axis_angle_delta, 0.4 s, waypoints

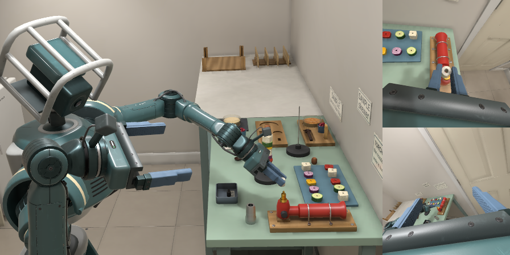R 361 -385 1405, 85 49 -17, 42 -84 -34, 110. L 621 187 1031, 74 -18 -65, -25 -97 -1, 19. Base. Camera 455 -1131 1754, -7 92 -38, 100 5 -6

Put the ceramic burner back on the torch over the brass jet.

right position: 0.0 0.0 0.1
left position: 0.4 -1.2 -0.4; rotation: -0.22 -0.91 0.36 0.2; gripper: 1.3
base: 0.0 0.0 0.0
